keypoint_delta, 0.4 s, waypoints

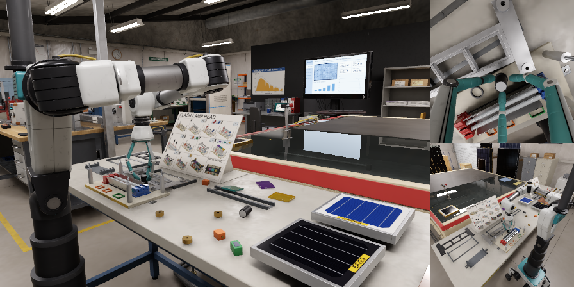R -280 327 1100, -1 100 0, -24 -1 -97, 34, tips 0 -23 199, 20 11 199, -20 12 200. Base. Camera 374, 0 18 98, 100 2 0

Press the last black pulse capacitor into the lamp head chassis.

R515438482515498515496502501t500495500i504503500m496502500 B500500500
